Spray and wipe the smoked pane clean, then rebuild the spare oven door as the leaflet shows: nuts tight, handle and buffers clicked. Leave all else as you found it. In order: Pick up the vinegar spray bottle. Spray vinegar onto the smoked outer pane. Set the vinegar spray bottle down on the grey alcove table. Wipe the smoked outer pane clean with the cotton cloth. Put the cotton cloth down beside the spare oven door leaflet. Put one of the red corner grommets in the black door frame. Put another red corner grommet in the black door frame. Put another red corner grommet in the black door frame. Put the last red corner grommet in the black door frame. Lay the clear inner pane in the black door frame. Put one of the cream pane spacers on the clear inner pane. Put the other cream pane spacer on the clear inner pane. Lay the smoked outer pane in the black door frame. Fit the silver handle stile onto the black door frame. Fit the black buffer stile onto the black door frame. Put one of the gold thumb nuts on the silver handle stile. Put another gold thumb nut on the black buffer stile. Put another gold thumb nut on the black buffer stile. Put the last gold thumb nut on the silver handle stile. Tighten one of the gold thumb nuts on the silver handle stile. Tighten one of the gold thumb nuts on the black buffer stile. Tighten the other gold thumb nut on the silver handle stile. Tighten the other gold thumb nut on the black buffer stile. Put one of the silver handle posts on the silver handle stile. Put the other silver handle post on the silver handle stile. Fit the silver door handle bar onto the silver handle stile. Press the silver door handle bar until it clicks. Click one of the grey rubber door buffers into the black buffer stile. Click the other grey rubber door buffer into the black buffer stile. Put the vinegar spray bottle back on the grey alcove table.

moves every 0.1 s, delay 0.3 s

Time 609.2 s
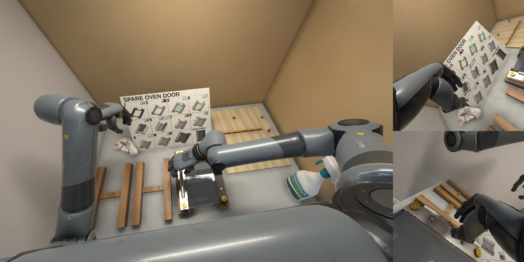C555 R483649306483598496404482480021t517527623i525566624m506564625r486566621e596574302 L429610339500600500471500404026t517474623i525432624m506432624r487459567e422614244

Rt500504500i500496500m500495500r500496500
Rt500504500i500495500m500495500r500496500
Rt500504500i500495500m500495500r500496500
Rt500504500i500495500m500496500r500495500
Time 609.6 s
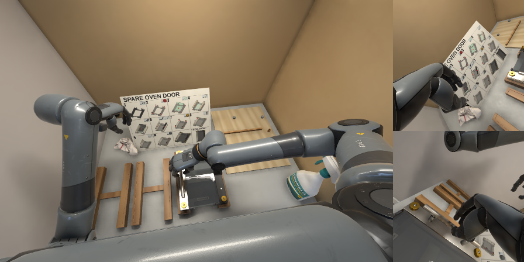C555 R483649306483598496404482480011t517531623i525561625m506558625r486561621e597574302 L429610339500600500471500404026t517474623i525432624m506432624r487459567e422614244

Rt500504500i500495500m500497500r500495500
Rt500504500i500495500r500495500
Rt500504500
Rt500504500i500498500
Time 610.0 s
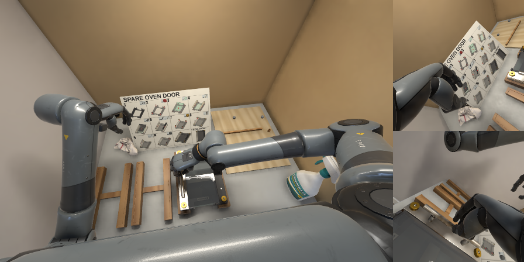C555 R483649306483598496404482480001t517536623i524555625m506552625r487556621e596574302 L429610339500600500471500404026t517474623i525432624m506432624r487459567e422614244

Rt500503499i500497499m500499499
Rt502515495i499491496m500496498
Rt504526487i499484492m500492495
Rt505534481i498480489m500490494
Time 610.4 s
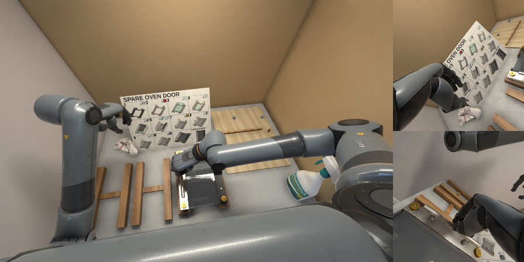C555 R483649306483598496404482480000t517540624i524552625m506551625r487552621e596574302 L429610339500600500471500404026t517474623i525432624m506432624r487459567e422614244

Rm500491495
Rt506530483
hold
hold
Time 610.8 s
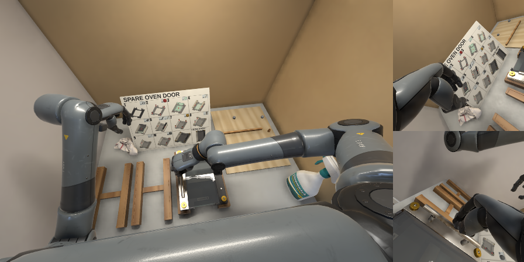C555 R483649306483598496404482480000t515545622i524551624m506550624r487552621e596574302 L429610339500600500471500404026t517474623i525432624m506432624r487459567e422614244

R500502500
R500504500
R500505500
R500504500
R501506500500500499500
R501507500t506528484i498480490m500490495r500498500
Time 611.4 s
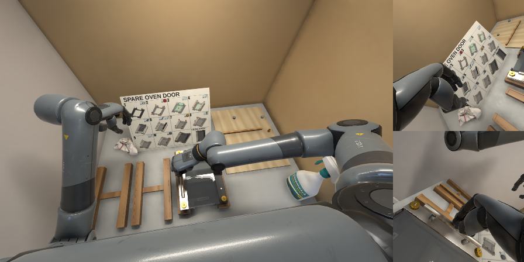C555 R483650306483598496404482480000t515545622i524551624m506549623r487552621e596575302 L429610339500600500471500404026t517474623i525432624m506432624r487459567e422614244

Rt505524488i499482492m500491497r500496500
R501507501t504520491i499485494m500493498
Rt504515493i499487495m500494498
Rt503511496i499490496m500496499
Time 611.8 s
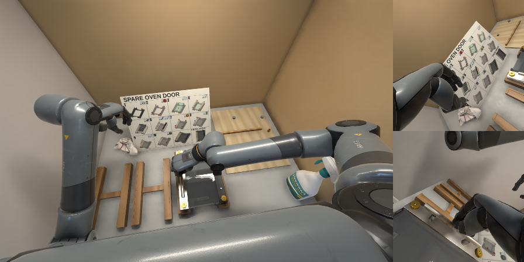C555 R482651306483598496404482480000t515545622i524551624m506549623r487550621e596575302 L429610339500600501471501404026t517474623i525432624m506432624r487459567e422614245

Rt502506498i499493498m500498500
Rt502503499i500496498m500499500
R502506501
R502501501m500500501
R502496501
R501496501t501506498m500501500r500504500
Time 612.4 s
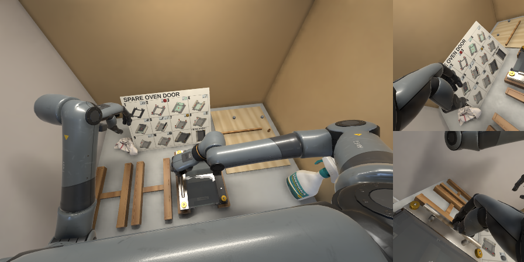C555 R482651306483598496404482480000t516541623i524551625m506548623r487548621e596575302 L429610339500600501471501404026t517474623i525432624m506432624r487459567e422614245

Rt501507498m500500499
R500499499t501508498i500495498m500499499
Rt502508497i500494497
Rt502508497
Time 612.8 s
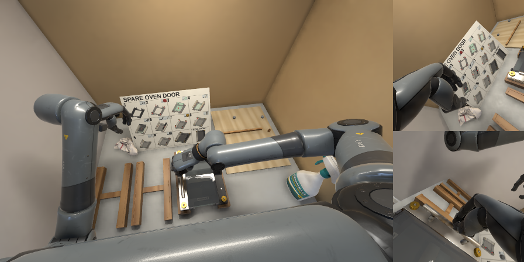C555 R483649306483599496404483480000t516541623i524551625m506550624r487550621e596575302 L429610339500600500471500404026t517474623i525432624m506432624r487459567e422614244

Rt501502499i500499499m500503500r500504501
Rt501491501i501510501m500509501r499512501
Rt501483501i501516500m500520502r499516501
Rt500483501i501514500m500516500r499512500
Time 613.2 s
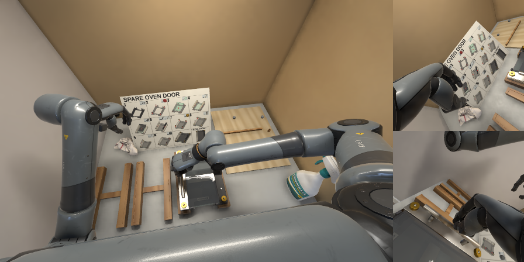C555 R483649306483599496404483480000t516542622i524552624m506550624r487552621e596575302 L429610339500600500471500404026t517474623i525432624m506432624r487459567e422614244

Ri501510500m500510500r499507499
hold
Rm500501500
Rr500501500
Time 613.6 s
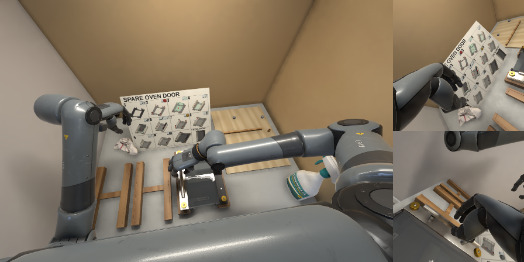C555 R483649306483599496404483480025t517526623i525567624m506568625r486568621e596575302 L429610339500600500471500404026t517474623i525432624m506432624r487459567e422614244

hold
R500501500
R500506499
R499511497
R499511497
R499509498
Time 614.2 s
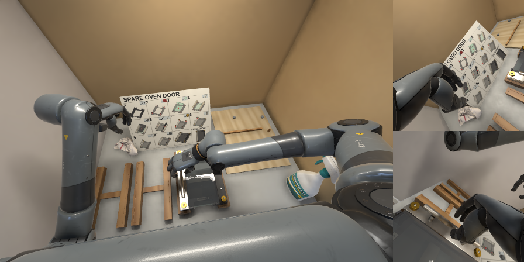C555 R483650306483599496404483480028t516524623i526569625m506569625r485569621e596575302 L429610339500600500471500404026t517474623i525432624m506432624r487459567e422614244

R500505499
hold
R500500500
hold
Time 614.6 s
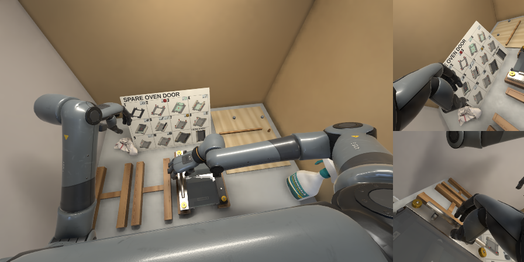C555 R482654305483599496403483480028t516524623i526569625m506569625r485569621e595577301 L429610339500600500471500404026t517474623i525432624m506432624r487459567e422614244

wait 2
Rt500505500i500495500m500495500r500495500
hold
Rt500505500i500495500m500495500r500495500
Rt500504500i500495500m500495500r500495500
Rt500504500i500495500m500495500r500495500
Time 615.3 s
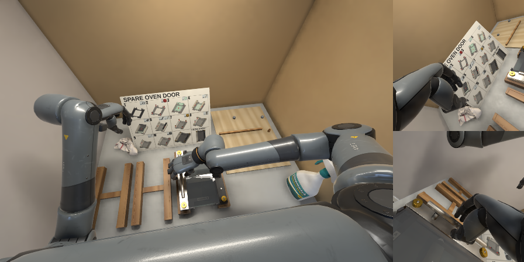C555 R483654305483599496404483480024t516526623i525567625m506567625r486567621e595578301 L429610339500600500471500404026t517474623i525432624m506432624r487459567e422614244

Rt500504500i499495500m500495500r500495500
Rt500504500i499494500m500495500r500495500
Rt500499500i500498500m500495500r500495500
Rt501503499i500498499m500499499r500495500
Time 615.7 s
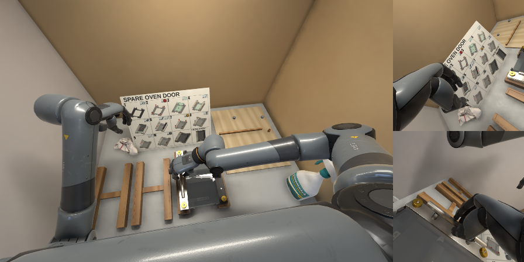C555 R483654305483599496404483480013t516531624i525561625m506561625r486561621e595578301 L429610339500600500471500404026t517474623i525432624m506432624r487459567e422614244

Rt501508498i500496498m500499499r500499499
Rt502514496i500494497m500498498r500498499
hold
Ri499493498m500496498r500498499
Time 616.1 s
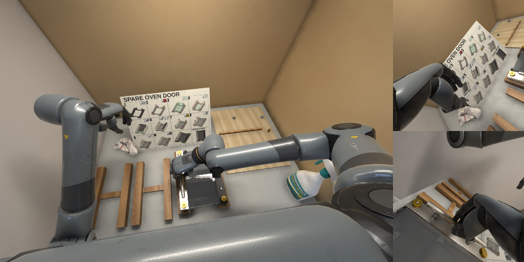C555 R482654305483599496404483480011t517531624i525559625m506558625r487556622e595578301 L429610339500600500471501404026t517474623i525432624m506432624r487459567e422614244

hold
Rt501512497
hold
hold
R500499500
R500498500
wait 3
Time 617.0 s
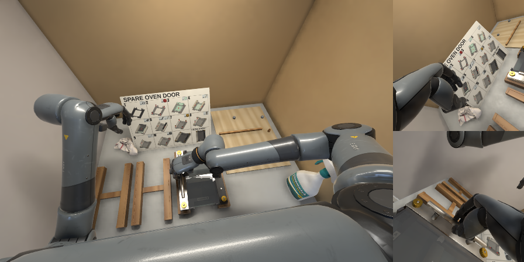C555 R482654305483599496404483480009t517533624i525559625m506558624r486557621e595577301 L429610339500600500471500404026t517474623i525432624m506432624r487459567e422614244

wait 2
Rt501506498i500497499m500498499r500499500
Rt500501500i500501500m500500501r500500501
Rt500499500m500501500r500501500
Rt500499500i500502500m500502500r500502500
Rt500498500i500502500m500503499r500503499
Rt500498500i500503500m500503500r500503500
Rt500493500i501509500m500508500r499509500
Rt500492500i501510500m500509500r499510500
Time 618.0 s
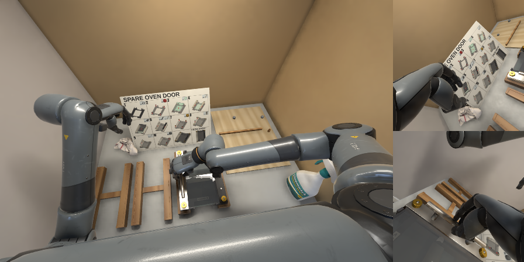C555 R482654305483599496404483480014t516530624i525561625m506560625r486559621e595577301 L429610339500600500471500404026t517474623i525432624m506432624r487459567e422614244

Rt500494500m500508500r499509500
Ri500503500
hold
hold
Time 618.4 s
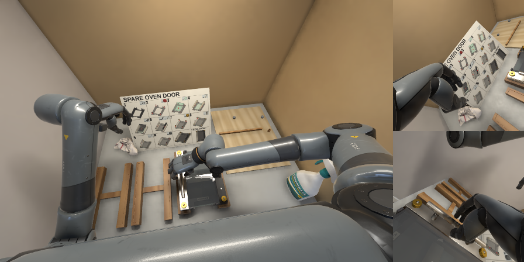C555 R482654305483599496404483480030t516523624i526570625m506570624r485569621e595577301 L429610339500600500471500404026t517474623i525432624m506432624r487459567e422614244

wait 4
R500495500
R500485500
R500478500
R500477499
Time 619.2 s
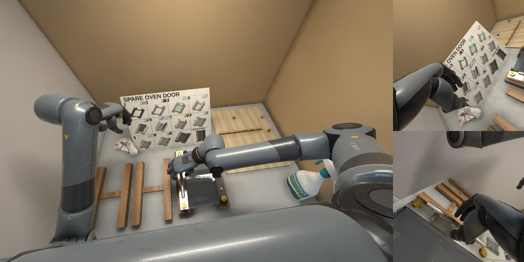C555 R482653305483599496404483480032t516522624i526571625m506571625r485571621e595577301 L429610339500600500471500404026t517474623i525432624m506432624r487459567e422614244

R501482500
hold
hold
hold
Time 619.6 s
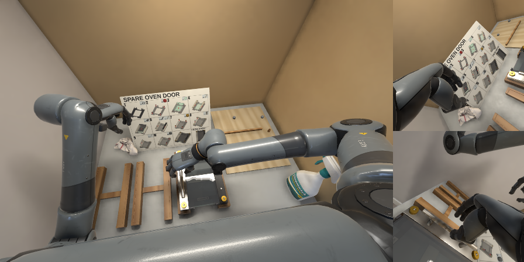C555 R483644305483599496404483480032t516522624i526571625m506571625r485571621e598573302 L429610339500600500471500404026t517474623i525432624m506432624r487459567e422614244

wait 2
Rt500497500i500505501m500502500r500499499
Rt500486501i501516502m500511502r501488493
Rt500474500i503528500m500523502r502474477
Rt501470498i503528498m500530500r502471457
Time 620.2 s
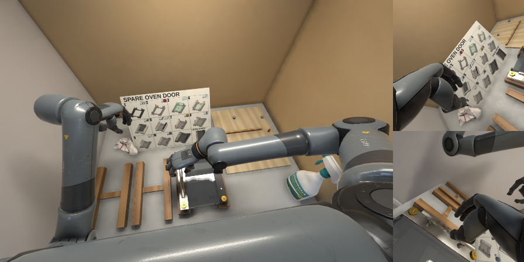C555 R483644305483599496404483480032t516522624i526571625m506571625r485571621e598573302 L429610339500600500471500404026t517474623i525432624m506432624r487459567e422614244

Rt501477497i502517497m500525498r501483459
Ri501509498r500494473
Rr500500487
hold
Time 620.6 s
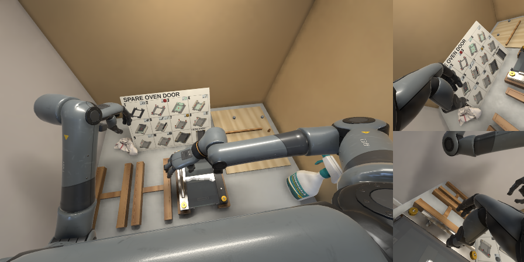C555 R483644305483599496404483480088t517495624i529601625m506598626r487541588e598573302 L429610339500600500471500404026t517474623i525432624m506432624r487459567e422614244

hold
hold
Rr500500499
hold
